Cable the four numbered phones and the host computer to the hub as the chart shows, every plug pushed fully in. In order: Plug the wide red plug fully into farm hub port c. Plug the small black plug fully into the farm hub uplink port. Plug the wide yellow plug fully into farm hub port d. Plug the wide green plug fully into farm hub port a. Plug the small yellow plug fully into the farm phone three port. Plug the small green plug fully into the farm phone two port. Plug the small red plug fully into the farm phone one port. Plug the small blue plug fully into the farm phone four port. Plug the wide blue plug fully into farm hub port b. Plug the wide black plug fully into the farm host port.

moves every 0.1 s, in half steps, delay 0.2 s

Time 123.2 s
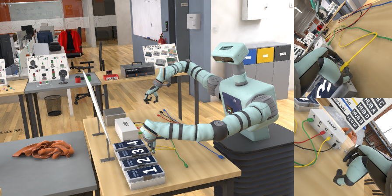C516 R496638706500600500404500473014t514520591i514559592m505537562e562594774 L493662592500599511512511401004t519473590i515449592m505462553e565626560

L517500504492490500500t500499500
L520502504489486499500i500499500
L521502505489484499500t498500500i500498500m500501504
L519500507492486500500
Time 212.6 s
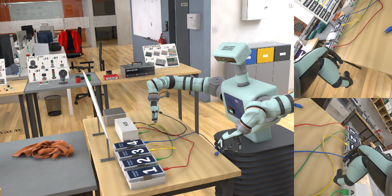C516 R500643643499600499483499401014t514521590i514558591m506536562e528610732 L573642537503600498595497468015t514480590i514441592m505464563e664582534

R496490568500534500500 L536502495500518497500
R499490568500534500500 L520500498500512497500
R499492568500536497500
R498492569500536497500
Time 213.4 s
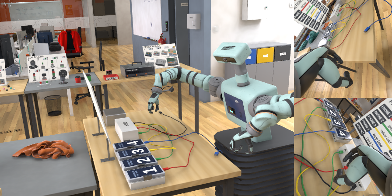C516 R498640672500600499434499425014t514521590i514558591m506536562e544602756 L583643536504600497587495451015t514480590i514441592m505464563e670583538

R499492568501536499500
R499492568503536500500
R499492565501536501500
R498490561500532500500
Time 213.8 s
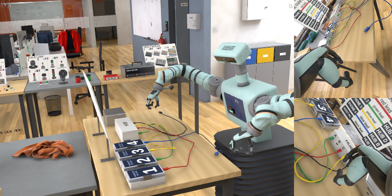C516 R498639687500600499416500446014t514521590i514558591m506536562e553598764 L583643536504600497587495451015t514480590i514441592m505464563e670583538

R498492555500528500500
R499494544500522500500
R500494530501516499500
R501496516501510499500
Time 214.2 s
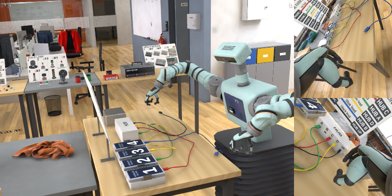C516 R497638700500600499405499467014t514521590i514558591m506536562e561595769 L583643536504600497587495451015t514480590i514441592m505464563e670583538

hold
hold
R503496500
hold
hold
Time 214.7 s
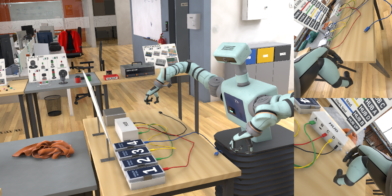C516 R497638703500600500404500473014t514521590i514558591m506536562e563594770 L583643536504600497587495451015t514480590i514441592m505464563e670583538

R501498499 L501496501
L500498503
hold
R503496500
hold
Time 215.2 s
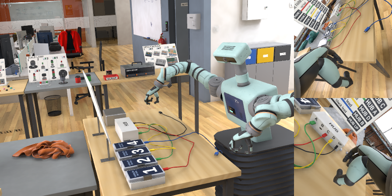C516 R497638702500600500404500473014t514521590i514558591m506536562e563594770 L582643536504600497587495451015t514480590i514441592m505464563e670583537

hold
B500496500
B500487500
B500474500
L499492511 B500461500
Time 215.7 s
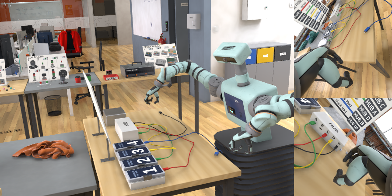C516 R497637703500600500404500473014t514521590i514558591m506536562e563594770 L582643536504600498587495451015t514480590i514441592m505464563e670583538

B500450500
B500443500
B500440500
B500441500
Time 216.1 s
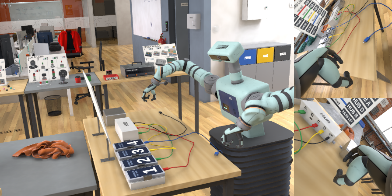C516 R492638721500600500404500473014t514521590i514558591m506536562e559594786 L577643555504600497587495451015t514480590i514441592m505464563e665583553

B500445501
B500452501
B500462500
B500475500
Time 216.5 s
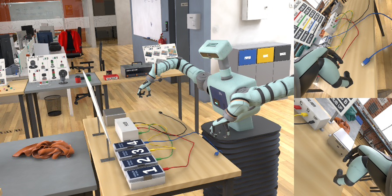C516 R484638746501600499404500473014t514521590i514558591m506536562e551594810 L570643580504600497587495451015t514480590i514441592m505464563e658583578

B500489500
hold
hold
hold
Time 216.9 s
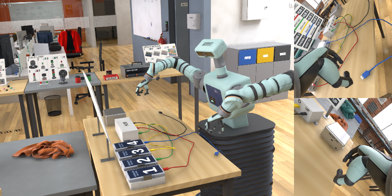C516 R482638755501600499404500473014t514521590i514558591m506536562e548594821 L568642588504600497587495451015t514480590i514441592m505464563e655583589

hold
hold
hold
hold
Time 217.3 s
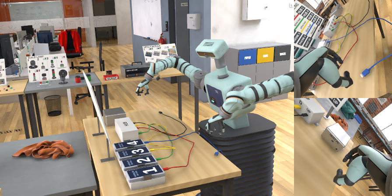C516 R482638754500600500404500473014t514521590i514558591m506536562e548594821 L568643587504600497587495451015t514480590i514441592m505464563e655583589

hold
L503516500
L501536501
L501552501
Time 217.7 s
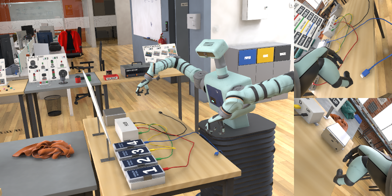C516 R482638754500600500404500473014t514521590i514558591m506536562e548594821 L568643587504600497587495451015t514480590i514441592m505464563e655583589

L501560501
L501552501
L501536501
L504516502
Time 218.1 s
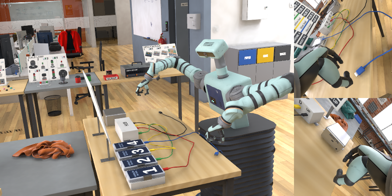C516 R482638754500600500404500473014t514521590i514558591m506536562e548594821 L568656588504600498587495451015t514480590i514441592m505464563e653584587

L504502502
hold
hold
L507512507
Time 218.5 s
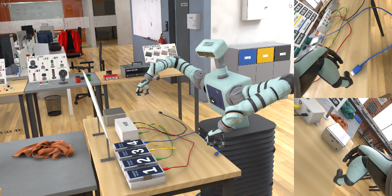C516 R482638754500600500404500473014t514521590i514558591m506536562e548594821 L568659588504600497587495451015t514480590i514441592m505464563e651585586

L512526516t500497499i500503499m500500499
L512530516500498500500t500499500i500501500
L512530513t500498499i500502499
L508528509t500500501i500500501
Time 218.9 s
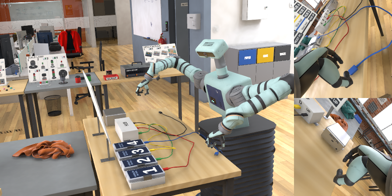C516 R482638754500600500404500473014t514521590i514558591m506536562e548594821 L569663590504600497587495451014t514479590i514442591m505464562e651585586

L504524504m500500501
L503518500
L503512500
L501504501
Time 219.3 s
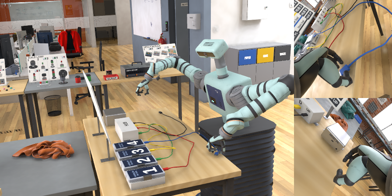C516 R482638754500600500404500473014t514521590i514558591m506536562e548594821 L571670591505600498588495452013t514479591i514442592m505464562e649585584

hold
Li500499500
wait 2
L506500500
Lt500497499i500502501
L506498500t500495499i500504501
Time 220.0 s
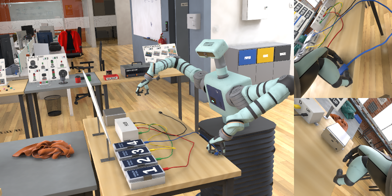C516 R482638754500600500404500473014t514521590i514558591m506536562e548594821 L570671591504600498588495452013t514479591i514443591m505464563e648586584

hold
Li500504501
Lt500498500i500504500
Li500505500
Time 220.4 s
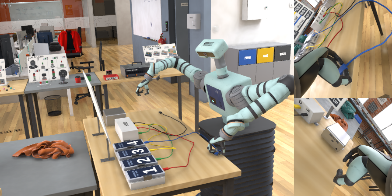C516 R482638754500600500404500473014t514521590i514558591m506536562e548594821 L571671591504600498588495452008t514475590i515445591m505464563e649586584

Lt500502500i500501500
L503500500t501497498i501504498m500500498
Lt501492496i501507496m500500497
Lt501490496i502508496
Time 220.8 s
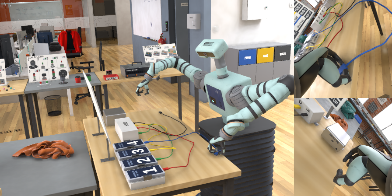C516 R482638754500600500404500473014t514521590i514558591m506536562e548594821 L571671591504600498588495452006t514475591i515448591m505464563e649586584

Lt501490496i502509496m500500497
Lm500500497
Li501510496
L501500501m500500497
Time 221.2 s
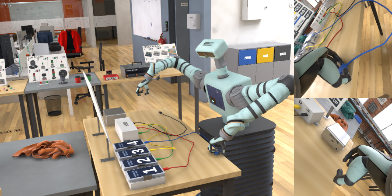C516 R482638754500600500404500473014t514521590i514558591m506536562e548594821 L571671591504600498588495452004t515473590i516449591m505464560e649586584

hold
hold
Lm500500498
hold
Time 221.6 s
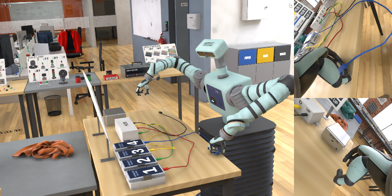C516 R482638754500600500404500473014t514521590i514558591m506536562e548594821 L571671591504600498588495452004t515474590i515449591m505464556e649586584

L501500499499500499500
Lm500499498
hold
L501498499t501488494i502511494
L501488499t501485492i503514492
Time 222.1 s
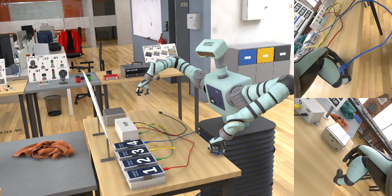C516 R482638754500600500404500473014t514521590i514558591m506536562e548594821 L571671591505600497587494452005t515474590i515449591m505463554e649586584

L500472500t501484492
L490454504500502500500i503516491
L477444507500504500500
L456438510500508500500
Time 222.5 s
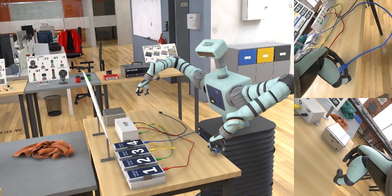C516 R482638754500600500404500473014t514521590i514558591m506536562e548594821 L570667591505600497587494452005t515473590i515449592m505463553e650585585

L437438516500510500500
L424442525500514500500
L419450538499518499500t503484491
L421462552497520500500
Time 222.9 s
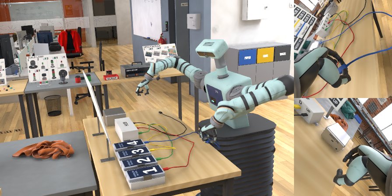C516 R482638754500600500404500473014t514521590i514558591m506536562e548594821 L559654594505600496584494446004t514473590i516449592m505463553e646586583

L424474565499522501500
L428486575499524501500
L432496583497526500500
L436498584497526500500e383538495
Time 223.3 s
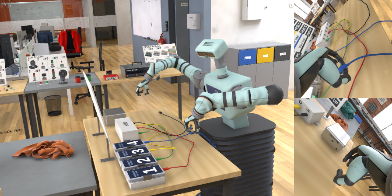C516 R482638754500600500404500473014t514521590i514558591m506536562e548594821 L541647606506600494574492433004t515473590i516449592m505463553e628593574

L436498584497524500500e382530506
L436500584499524501500e383528519
L436500584500526500500e386524529
L437500583499526499500
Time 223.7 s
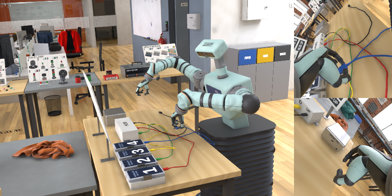C516 R482638754500600500404500473014t514521590i514558591m506536562e548594821 L526648624506599491560489420004t515473590i516449592m505463553e602601572

L437500583497526500500
L436500584499524501500
L434500583499524501500
L435510577499524501500
